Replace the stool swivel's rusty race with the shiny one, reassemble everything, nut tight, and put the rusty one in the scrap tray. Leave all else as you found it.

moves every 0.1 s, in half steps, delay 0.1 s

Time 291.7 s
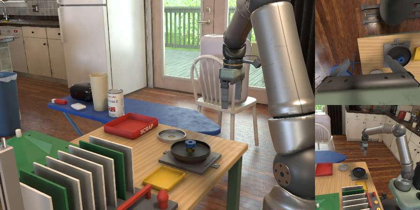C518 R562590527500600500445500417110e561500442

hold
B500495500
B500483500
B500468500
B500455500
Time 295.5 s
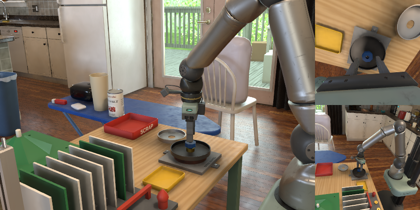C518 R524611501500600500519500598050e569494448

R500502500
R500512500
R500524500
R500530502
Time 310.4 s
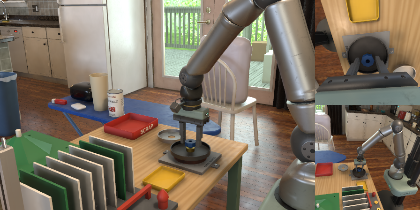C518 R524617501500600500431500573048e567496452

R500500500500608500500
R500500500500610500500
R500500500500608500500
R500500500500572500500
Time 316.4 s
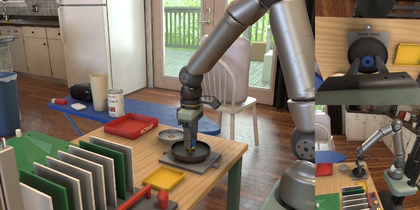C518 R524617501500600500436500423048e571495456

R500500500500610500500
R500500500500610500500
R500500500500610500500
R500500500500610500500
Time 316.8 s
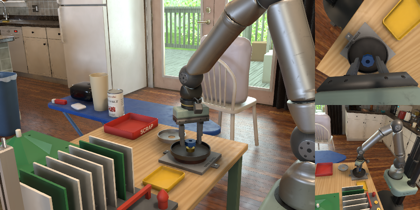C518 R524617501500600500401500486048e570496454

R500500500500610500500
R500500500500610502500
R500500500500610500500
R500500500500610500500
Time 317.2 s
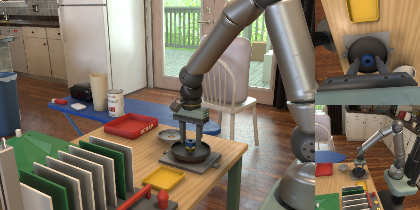C518 R524617501500600500424500565048e568496452

R500500500500610500500
R500500500500610500500
R500500500500606500500
R500500500500572500500
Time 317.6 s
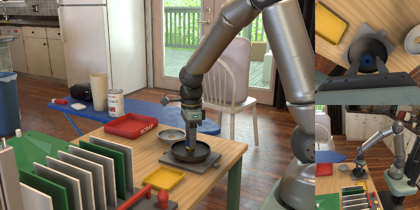C518 R524617501500600500498500600048e565496450

R500500500500528500500
hold
hold
R500500500500498500460
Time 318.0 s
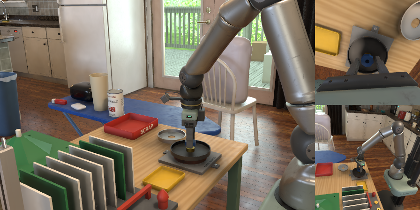C518 R524617501500600500520500598048e564496449

R500500500500500500460
R500500500500500500464
hold
R500500500500482500500
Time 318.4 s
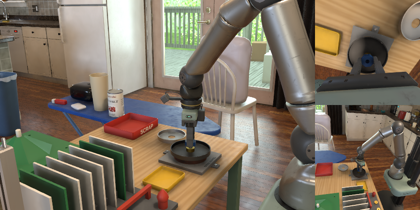C518 R524617501500600500519500598034e564496449

R500500500500440500500
R500500500500404500500
R500500500500390500500
R500500500500390500500
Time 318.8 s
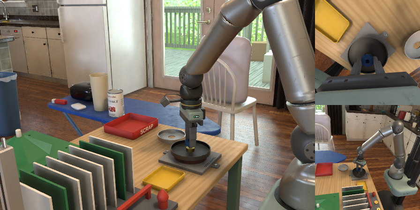C518 R524617501500600500458500591034e566496451

R500500500500390500500
R500500500500390500500
R500500500500390500500
R502500500500390500500
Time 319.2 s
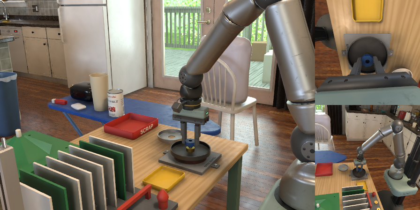C518 R524617501500600500408500539034e568496452

R502500500500390500500
R502500500500390500500
R502500500500390500500
R502500500500390500500
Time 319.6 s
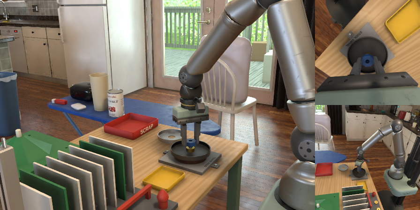C518 R524617501500600500410500457034e570495454

R502500500500390500500
R502500500500390500500
R502500500500390500500
R502500500500390500500
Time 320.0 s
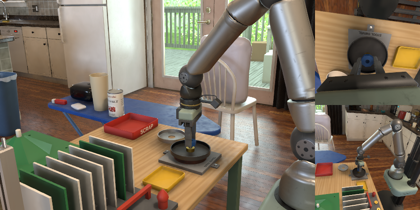C518 R524617501500600500473500404034e572495456

R502500500500390500500
R502500500500390500500
R502500500500390500500
R502500502500390500500
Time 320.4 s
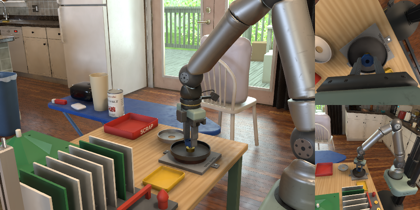C518 R524617501500600500554500416034e574495458

R502500502500390500500
R502500502500390500500e515502517
R502500502500390500500
R502500502500390500500
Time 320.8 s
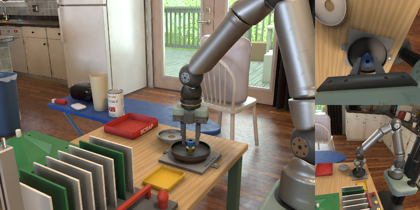C518 R524616501500600500600500495034e577496462

R502500502500390500500
R502500502500408500500
R500502502500452500500
hold
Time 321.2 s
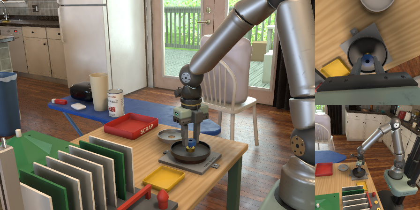C518 R524616501500600500583500555034e579496464

hold
R500500500500500500500
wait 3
R500500500500500500514
hold
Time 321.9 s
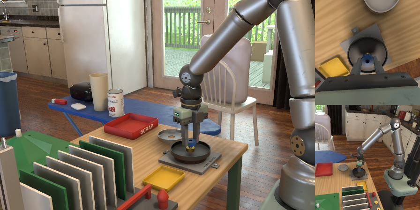C518 R524616501500600500583500556034e579496464

hold
hold
hold
R500500500500532500500
R500500502500578500500
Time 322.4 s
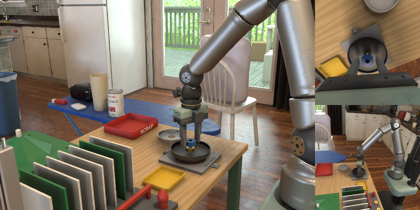C518 R524616501500600500585500553048e579496464

R500502500500606500500
R500502500500612500500
R500500500500612498500
R500500500500614500500
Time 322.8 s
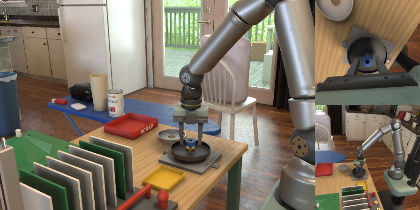C518 R524617501500600500597500477048e577496462

R500500500500614500500
R502500500500614500500
R500500500500614500500
R500498500500612500500
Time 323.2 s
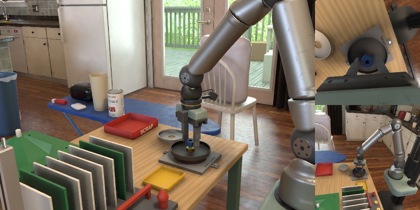C518 R524617501500600500545500411048e575496459

R500500500500614500500
R500500500500614500500
R500500500500612500500
R500500500500614500500
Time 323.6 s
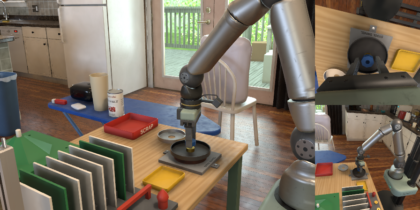C518 R524617501500600500461500408048e573495457

R500500500500614500500
R500500500500614500500
R500500500500614500500
R500500500500612500500
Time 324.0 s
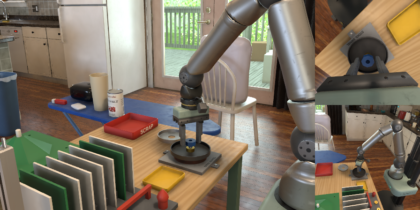C518 R524617501500600500404500472048e570495455

R500500500500582500500
R500500500500536500500
hold
hold
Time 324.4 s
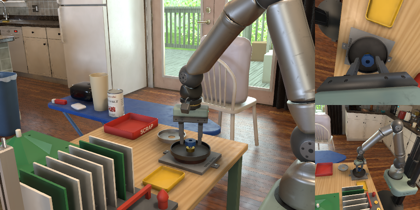C518 R524617501500600500402500520048e569495453

R500500500500500500460
R500500500500500500460
R502500500500500500465
hold
R502500500500490500500
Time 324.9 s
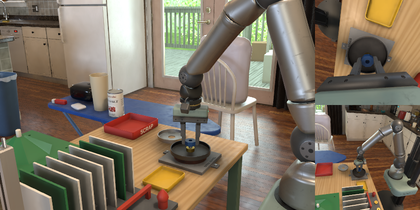C518 R524617501500600500402500520034e569495453

R502498500500452500500
R502496500500414500500
R502496500500398500500
R502496500500396500500
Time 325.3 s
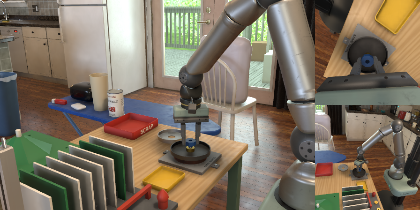C518 R524617501500600500403500476034e570495454

R502496500500396500500
R502496500500396500500
R502496500500396500500
R502496500500396500500
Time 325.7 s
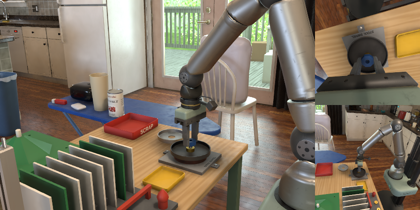C518 R524616501500600500440500420034e572495456

R502496500500396500500
R502496500500396498500
R502496500500396498500
R502496500500396500500
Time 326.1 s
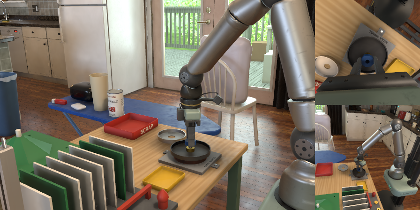C518 R524616501500600500514500401034e573495458

R502496500500396500500
R502496502500396498500
R502496502500396500500
R502496502500396500500
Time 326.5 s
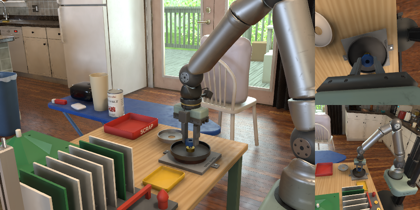C518 R524616501500600500586500449034e576496460

R502496502502396500500
R502496502502406500500
R500498500500444500500
hold
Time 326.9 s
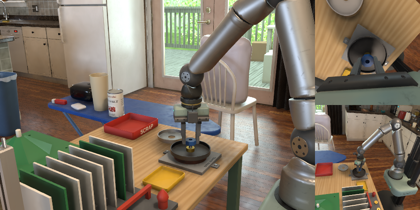C518 R524616501500600500598500517034e578496461

hold
hold
R500492500
R504486504500504500500
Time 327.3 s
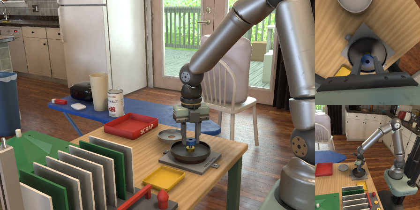C518 R524616501500600500598500520034e578496462

R525490518500530500500
R547496533500558500500
R559498540500576500500
R559500542500584498500
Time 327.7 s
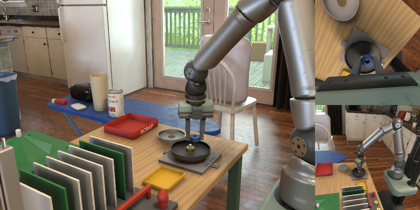C518 R529614505499600500600501497034e580495460

R559504540500586498500
R559512540500586500500
R555524536500586500500
R547538533500580498500
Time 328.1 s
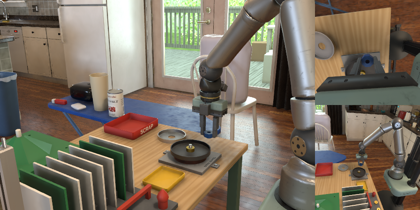C518 R543615514500600500577500437034e582495460

R532550522500558498500
R517556513502534500500
R506546506502516500500
R502532500
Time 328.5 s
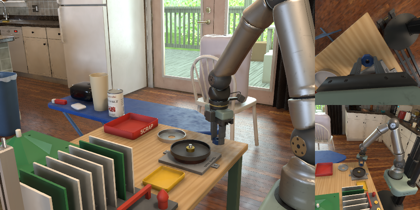C518 R550625519500600500541500409034e579498468

R500516498
hold
hold
R500500500500500500512
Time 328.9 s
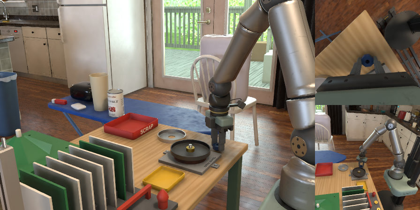C518 R550630519500600500539500408034e578499471

hold
hold
hold
R500496500
R500484500
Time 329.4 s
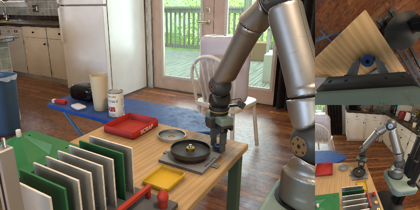C518 R550629519500600500539500408046e578499471

R498468500500502500500
R489448493500512500500
R475434482500528500500
R453444467500552500500
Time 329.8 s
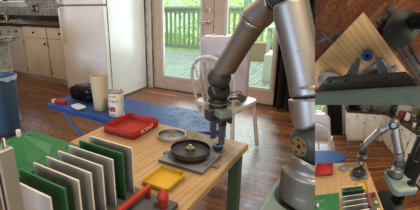C518 R549621518500600500533500406046e580497466

R435464457500574500500
R426484449498582500500
R424498447498580500500
R430510451500572500500
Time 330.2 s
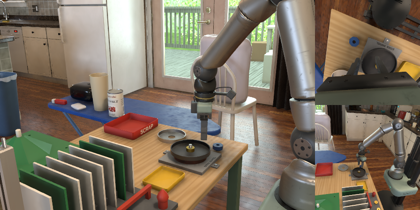C518 R532614507500600500472500404046e576494456

R443514460500558502500
R468520476500534502500
R489526493
R498530500
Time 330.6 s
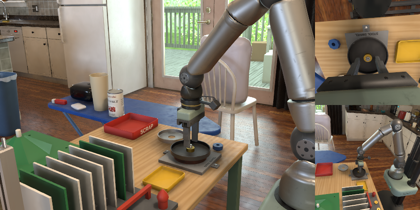C518 R524618501500600500446500416046e572495456

R500528500
R502516500
hold
hold
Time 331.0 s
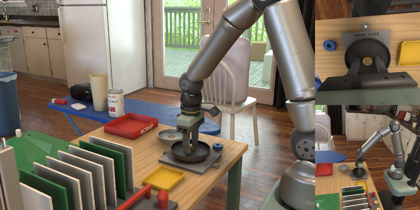C518 R524622501500600500446500416046e569497459

hold
R500500500500500500460
R498500500500500500460
R498500500500500500472
hold
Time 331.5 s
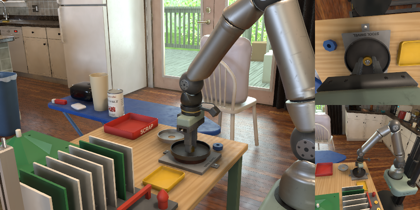C518 R524622501500600500446500416027e569497459

R500498500
R500486500
R500472500
R500466500
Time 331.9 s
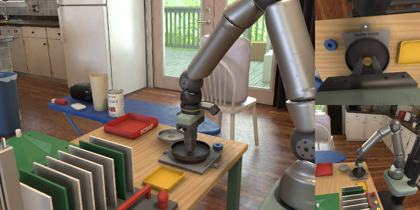C518 R524619501500600500446500416027e571496457

R502468506500504500500
R514480533500520500500
R527494562500540500500
R534502580498554500500
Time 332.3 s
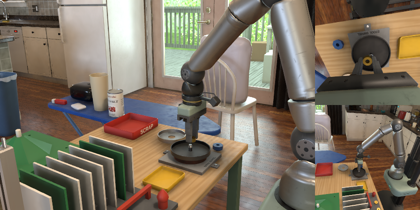C518 R527615508500600500434500425027e572496458

R534506584500560500500
R534522580500562500500e488520549
R529540568500558500500
R520554547502542500500
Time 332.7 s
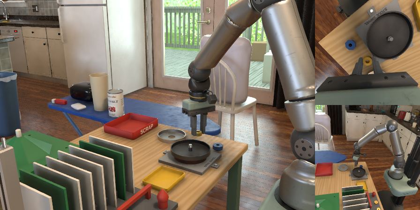C518 R534618524500600499409499458027e570499465

R510560525502524500500
R505550510502512500500
R502532502
R500514498
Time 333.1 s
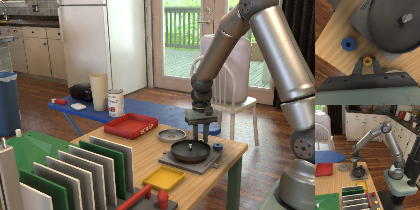C518 R536630529500600500403500474027e565504474

hold
hold
R500500500498500500510
R500500500498500500509
hold
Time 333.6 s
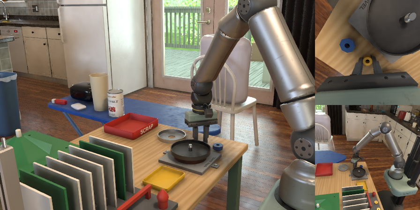C518 R536631529500600500403500474027e564505475

hold
R500498500
R500486500
R500468498500498500500
R500450494500490500500
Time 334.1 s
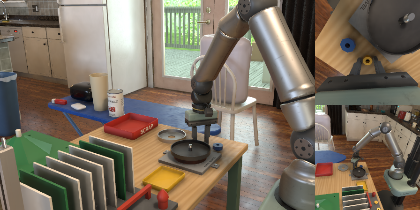C518 R536629529500600500403500474036e565504474

R499440484500478500500
R499450464500458500500
R500468444500444500500
R499488438500442500500
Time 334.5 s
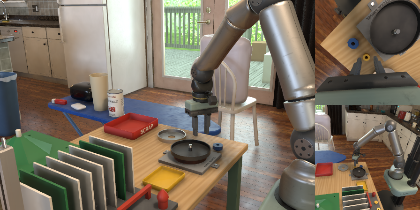C518 R536618524500600500410500457036e571499467

R500506442500450500500
R499528466500472498500
R499540490
R500530500498498500500
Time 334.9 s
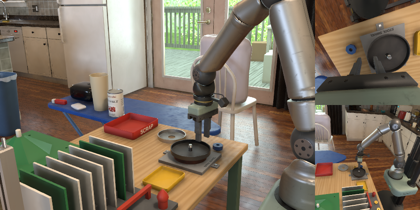C518 R536619513500600501430500428036e574496461

hold
hold
hold
R500500500500502500464
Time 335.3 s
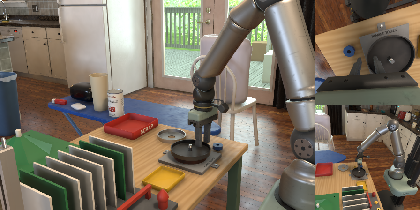C518 R536623513500600500431500428036e572498464

hold
hold
hold
R500494500
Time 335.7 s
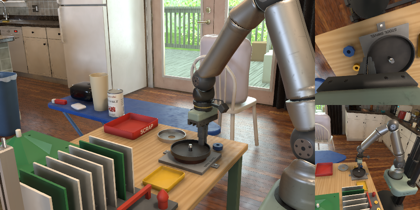C518 R536623513500600500430500428003e572498464

R500482500
R500472500
R500468500
R500470500
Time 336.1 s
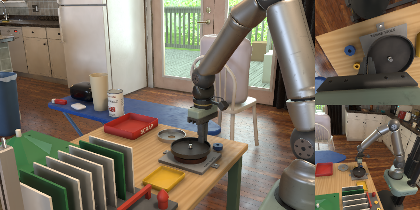C518 R536620513501600500430501428003e573497462

R500470500
R484460495
R455448487
R426454479
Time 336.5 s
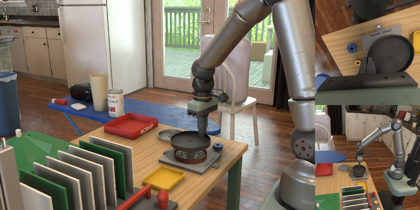C518 R534613513500600500430500428003e576495458

R406474475
R396490472
R391498470
R391502470
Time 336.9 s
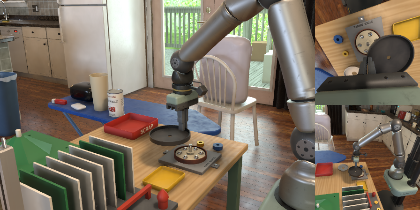C518 R515606508501600500430501429003e570496457

R396508472
R406528475
R422556480500498502500
R445578486
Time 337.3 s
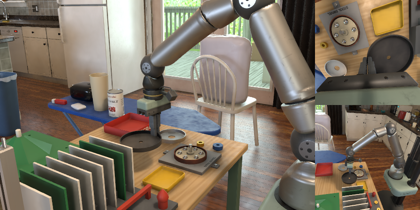C518 R492610502501600500430501429003e557502461

R473586492
R494572498
R500546500
R502522500
